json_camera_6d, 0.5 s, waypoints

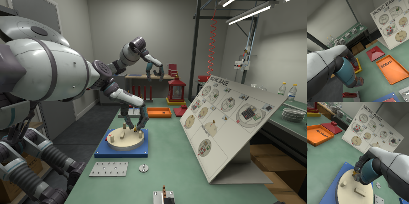R -79 98 595, 6 95 30, 100 -7 2, 11, tips 21 43 153, 33 73 155, 9 74 155. L 14 -154 948, 0 95 31, -100 1 -2, 31, tips 21 -22 153, 22 -93 155, 9 -54 93. Camera 346, 1 -95 -31
{"right": {"position": [-0.079, 0.098, 0.595], "rotation": [-0.035, -0.301, 0.953, 0.998, -0.067, 0.016], "gripper": 0.011, "thumb": [0.021, 0.043, 0.153], "index": [0.033, 0.073, 0.155], "middle": [0.009, 0.074, 0.155]}, "left": {"position": [0.014, -0.154, 0.948], "rotation": [0.025, 0.310, -0.950, -1.000, 0.007, -0.024], "gripper": 0.031, "thumb": [0.021, -0.022, 0.153], "index": [0.022, -0.093, 0.155], "middle": [0.009, -0.054, 0.093]}}

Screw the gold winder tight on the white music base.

{"right": {"position": [-0.079, 0.101, 0.598], "rotation": [-0.052, -0.306, 0.951, 0.997, -0.073, 0.031], "gripper": 0.000, "thumb": [0.022, 0.048, 0.152], "index": [0.033, 0.068, 0.154], "middle": [0.009, 0.068, 0.154]}, "left": {"position": [0.014, -0.154, 0.949], "rotation": [0.025, 0.310, -0.950, -1.000, 0.006, -0.025], "gripper": 0.030, "thumb": [0.021, -0.022, 0.153], "index": [0.022, -0.093, 0.154], "middle": [0.009, -0.054, 0.092]}}
